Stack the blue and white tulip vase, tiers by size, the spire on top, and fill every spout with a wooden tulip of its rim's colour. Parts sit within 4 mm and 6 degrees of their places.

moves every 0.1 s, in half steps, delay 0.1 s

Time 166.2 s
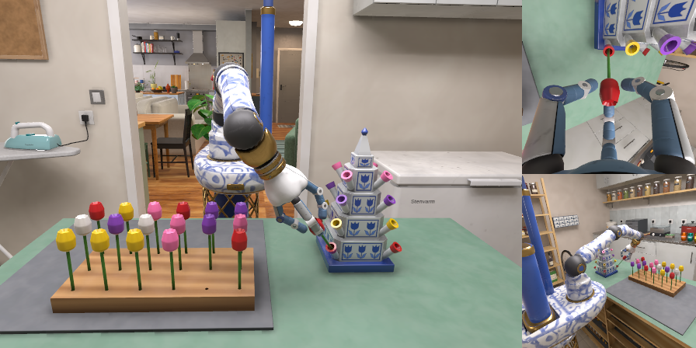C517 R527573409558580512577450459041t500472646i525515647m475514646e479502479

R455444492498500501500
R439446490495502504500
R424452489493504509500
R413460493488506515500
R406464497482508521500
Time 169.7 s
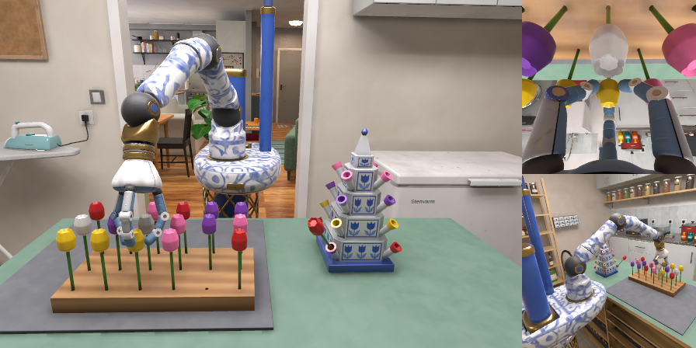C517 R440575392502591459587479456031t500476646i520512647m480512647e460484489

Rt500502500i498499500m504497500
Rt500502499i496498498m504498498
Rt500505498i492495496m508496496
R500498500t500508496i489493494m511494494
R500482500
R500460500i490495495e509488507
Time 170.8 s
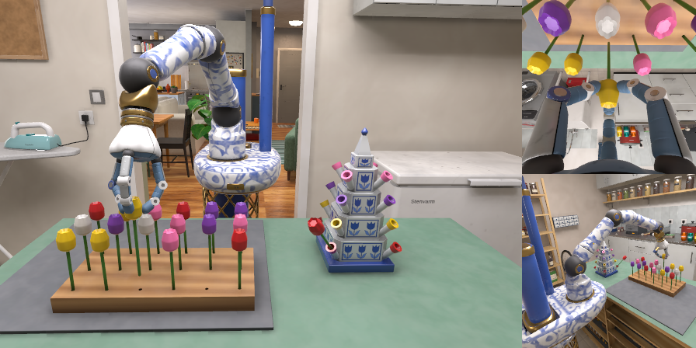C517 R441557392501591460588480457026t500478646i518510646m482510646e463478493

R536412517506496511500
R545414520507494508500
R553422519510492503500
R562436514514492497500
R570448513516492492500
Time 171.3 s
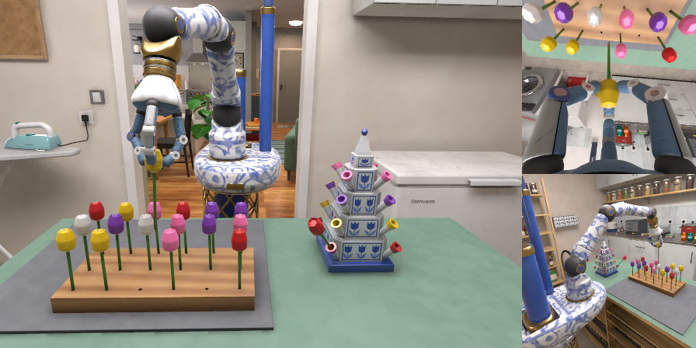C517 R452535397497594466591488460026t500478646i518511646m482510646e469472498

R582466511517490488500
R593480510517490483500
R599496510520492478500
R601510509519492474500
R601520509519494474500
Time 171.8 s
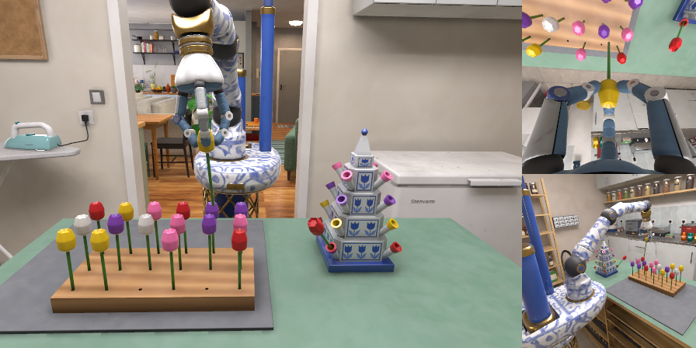C517 R477529400513597482592481465026t500478646i518511646m482510646e473477494

R599526510519494474500
R598532508516494473500
R594538507516496473500
R593540510514496474500
R592544508512496475500
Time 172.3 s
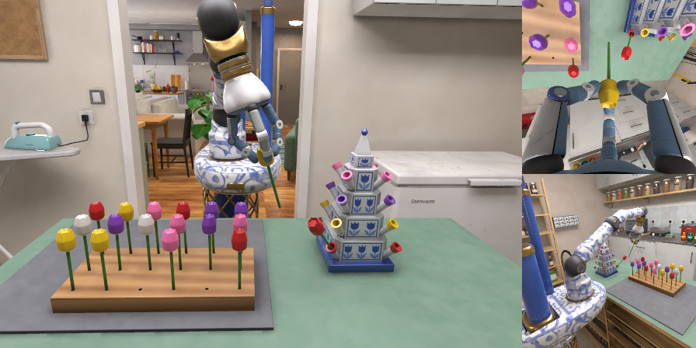C517 R504537403536593498587466465026t500478646i518511646m482510646e476488486

R591546511513496476500
R582546511512498479500
R561538510507498485500i491494496m509494496
R539528509505500490500
R519514506
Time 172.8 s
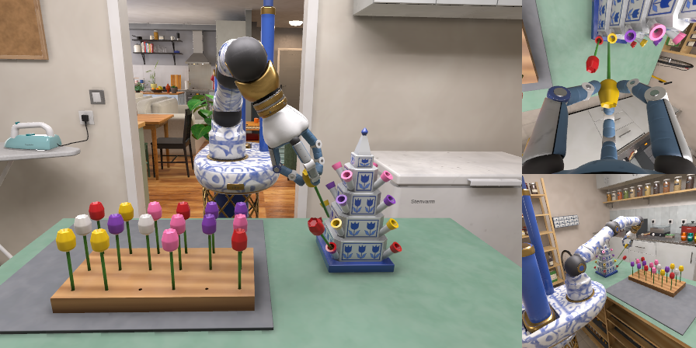C517 R525548406552585507581454463026t500478646i519510646m482510646e480496482

hold
hold
hold
R500500500
hold
R503506503
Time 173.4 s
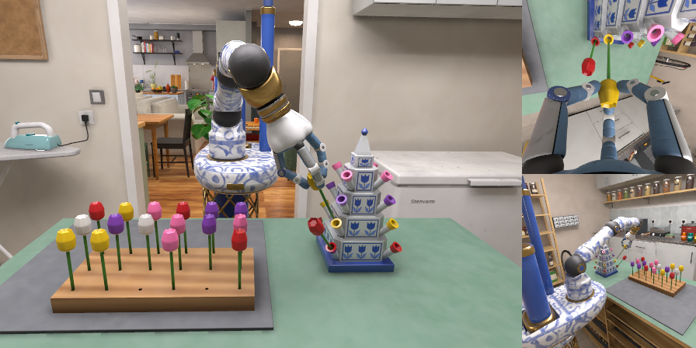C517 R527549407553585508580453462027t500478646i519510646m482510646e481496482

R510520511497500499500e513476512
R515530518e512470517
R516534520501502497500e507478513
R514538514503502497500
R510538509505500496500
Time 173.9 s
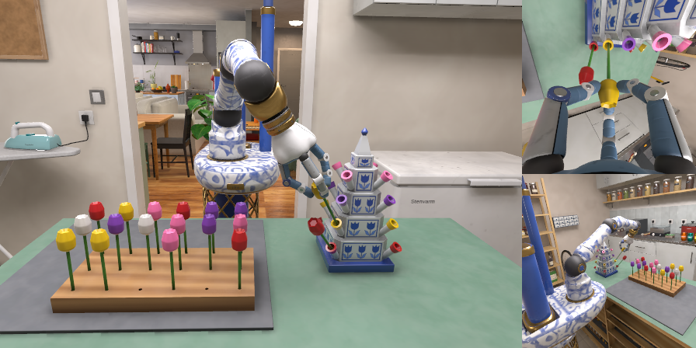C517 R530556410554584507579452462027t500478646i519510646m482510646e483491485

R507528508507500495500
R501512504
hold
hold
hold
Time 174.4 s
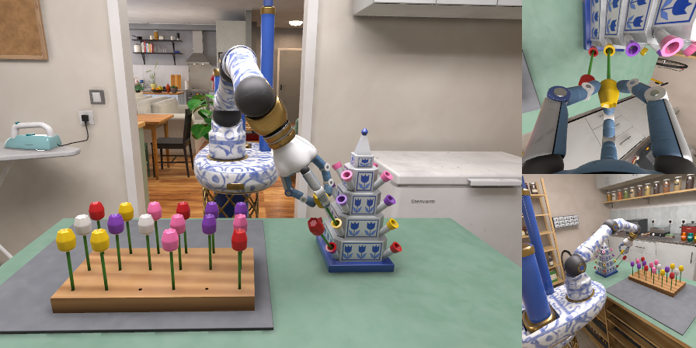C517 R531561412556582510578451460027t500478646i519510646m482510646e483493484

R500500500t500506498i493495497m507496497
R500502500t500502499i498498499m502499499
Rt500499500i501500500m499500500
R498498501t500499500i501501500m499501500
R489482500t500498500i501501500m499501500
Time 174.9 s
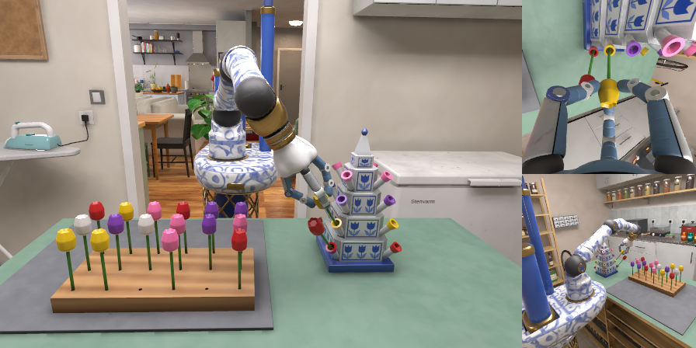C517 R531561411556582510578452460029t500476646i520511646m481511646e483493484

R480468497t500498500i502501500m498501500
R471460495t500495500i505503500m494503500
R465460496t500495500i505503500m494503500
R449472499497500503500i504503500m495503500
R430490501494500506500
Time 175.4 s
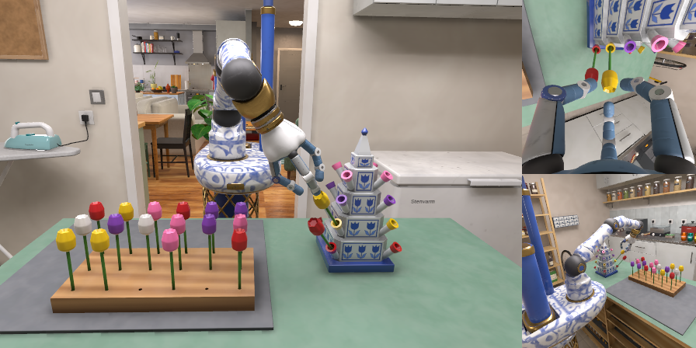C517 R524552411556582509578452461041t500471646i525514646m475514646e480491485

R413498505491502510500
R400502505488502513500
R394502507486502514500
R395500509486502515500
R396498511485502518500
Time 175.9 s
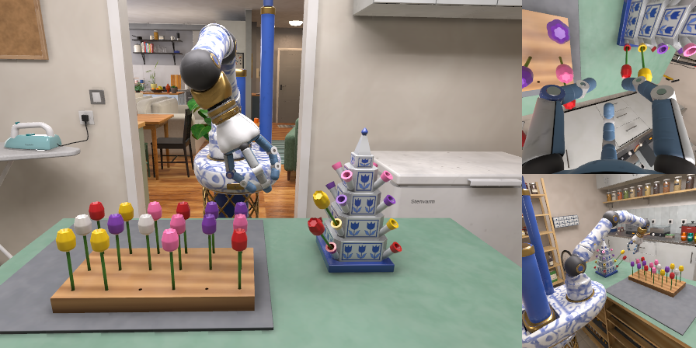C517 R498552412547588499582455464044t500470646i526515646m474515646e471480491

R396498513481502519500
R395496516478504521500e486454545
R396494517476504521500e492454549
R397498515476504521500
R398506510475504519500
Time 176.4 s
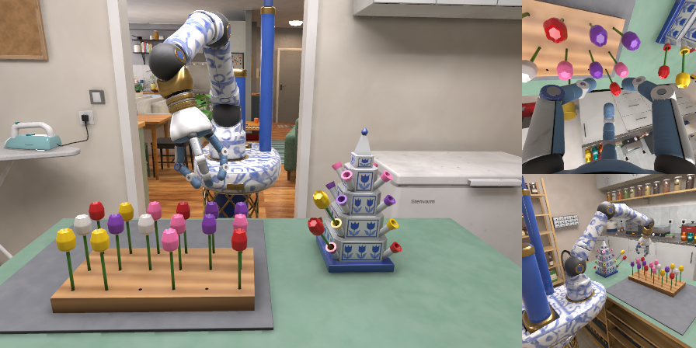C517 R469552415531593480588464470044t500470646i526515646m474515646e466468502

R398516506477504514500
R397524502481502511500
R398530500484502510500
R401532497486502507500
R404536493487502505500
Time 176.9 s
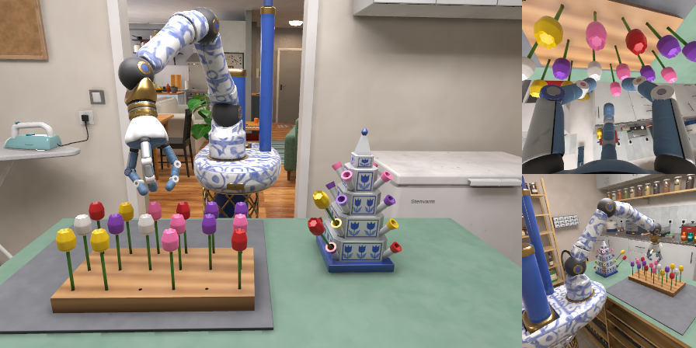C517 R441558416520590462591469474044t500470646i526515646m474515646e457464508

R408536492489502504500
R430532493493502505500
R456524494495500504500
R480512497
R493504498
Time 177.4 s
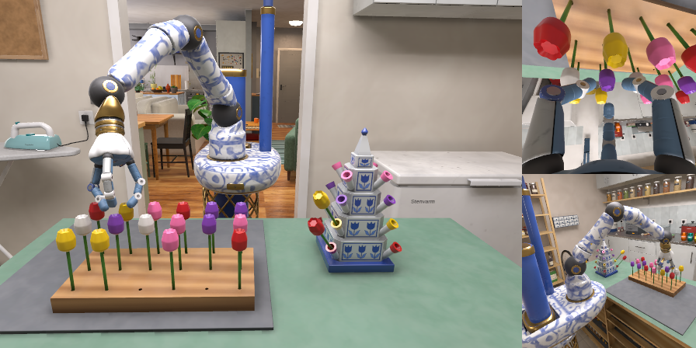C517 R422566414517588455592470476044t500470646i526515646m474515646e445470505

hold
hold
R506516492
R509532484500502500500
R509540478
R506536481
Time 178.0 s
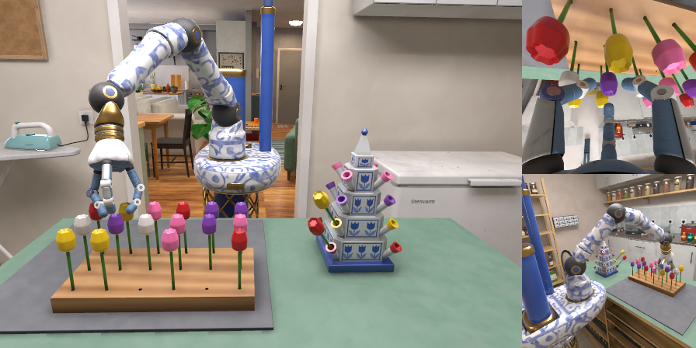C517 R423570412517588455592470475044t500470646i526515646m474515646e445472503

R505522490
hold
hold
Rt500502500i498499500m502499500
Rt500504500i496498500m504498500
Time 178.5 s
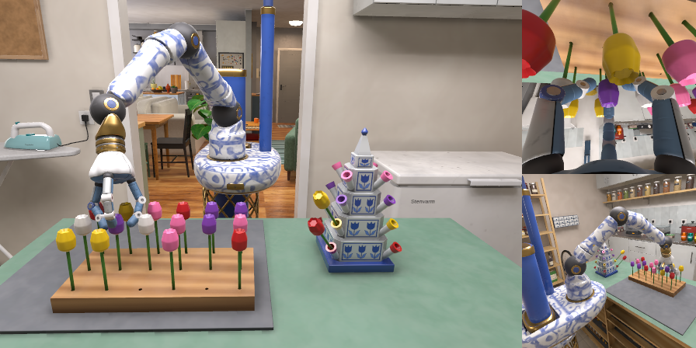C517 R424575410516588455592470475044t500470646i526515646m474515646e444476500

Rt500504500
Rt500504500i496498500m504498500
Rt500504500i496498500m504498500
Rt500504500i496498500m504498500
Rt500504500i496498500m504498500
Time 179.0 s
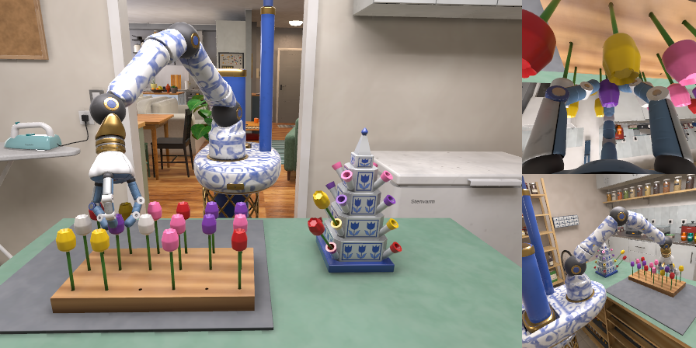C517 R424575410516588455592470475032t500476646i520512646m479512646e444476500

Rt500502500i499499500m501499500
Rt500502499i496497498m504498498
Rt500505497i492495496m508495496
R500496500t500508497i489493495m511494495
R500478500t500508497i490494495
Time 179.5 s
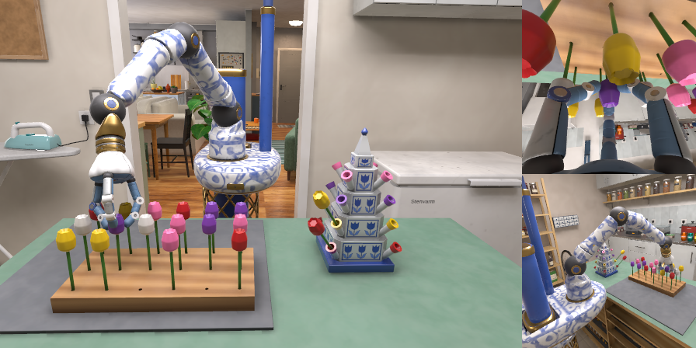C517 R424575410516588455592470475028t500478646i519511646m481511646e444476500

R500456500e516484509
R501436502e520478514
R504426501e520474521
R513432493498500501500e521476518
R527440486495500504500
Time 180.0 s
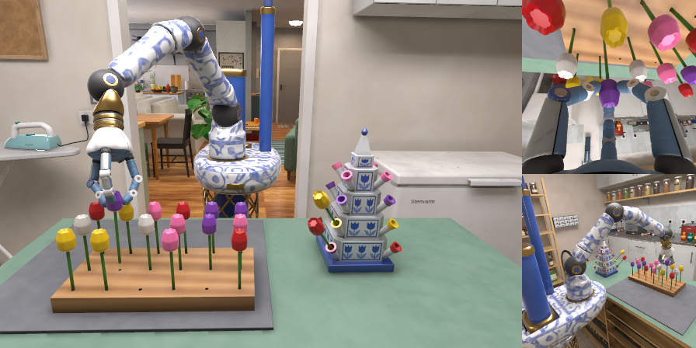C517 R424560410516588455592470475027t500478646i518511646m481511646e448471503

R547436477494500508500
R564426471493500511500
R577424473495500510500
R580428480501502508500
R581436489505504502500
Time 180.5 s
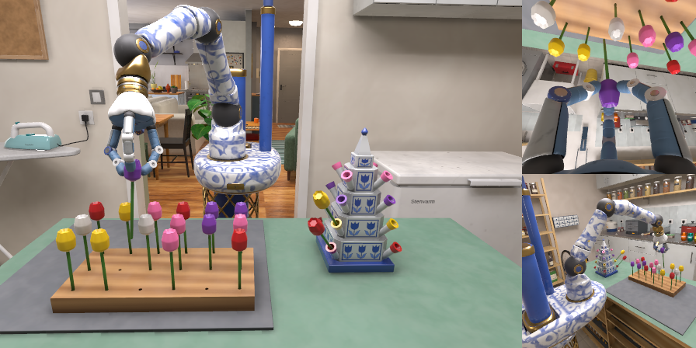C517 R440541403509587451594477476027t500478646i518511646m481511646e459464507

R582446497508506497500
R589458505514508493500
R598468512521510486500
R605482514526512483500
R607492515529510479500
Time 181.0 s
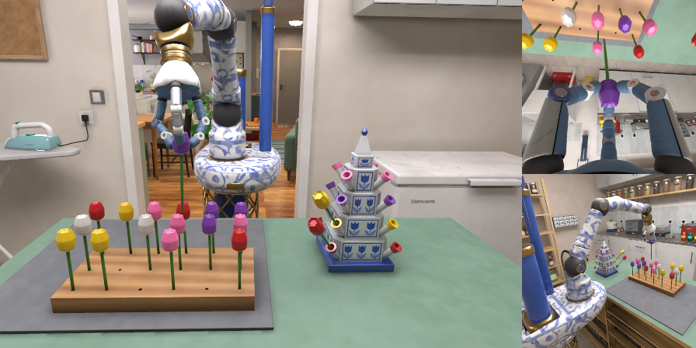C517 R464529404511592462590475466027t500478646i518511646m481511646e470463509

R608498513527510476500
R608504513527510476500e527530467
R608508511527510476500e528536465
R611510508526510476500
R609512504524510477500
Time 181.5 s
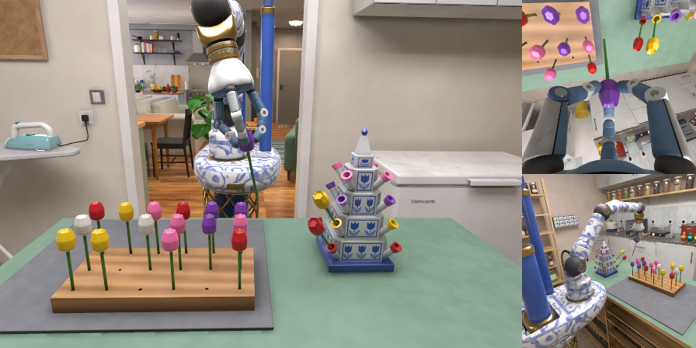C517 R495529408528595484580468449027t500478646i518511646m481511646e477470501

R607514503522508478500
R609516502520508478500
R602516500519508481500
R579514502514506485500
R554514502509502488500
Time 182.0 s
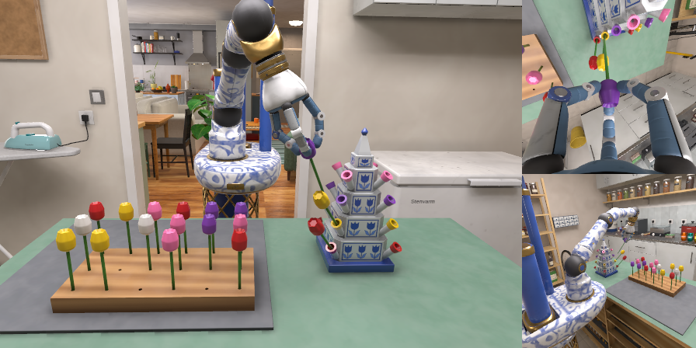C517 R524533409544590499569466436027t500478646i518511646m481511646e484482491

R526508501
R506502500501500497500
hold
hold
hold
